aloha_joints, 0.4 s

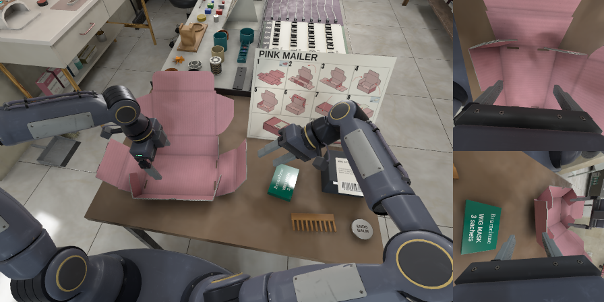R joints 65 35 71 88 -9 83 -1, 431 -250 107, -8 69 -72, -9 71 70, 56. L joints 9 23 46 104 -29 68 -37, 397 63 86, 3 -15 -99, 100 9 2, 107. Torso joints 411. Base. Camera 49 -205 677, 56 12 -82, 16 -99 -3
[0.159, 0.407, 0.801, 1.815, -0.510, 1.178, -0.647, 0.97, 1.128, 0.616, 1.234, 1.533, -0.158, 1.449, -0.024, 0.51, 0.411, 0.000, 0.000, 0.000]

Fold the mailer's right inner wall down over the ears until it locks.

[0.311, 0.248, 0.809, 1.806, -0.433, 1.278, -0.877, 1.00, 1.125, 0.618, 1.232, 1.535, -0.159, 1.446, -0.021, 0.51, 0.411, 0.000, 0.000, 0.000]
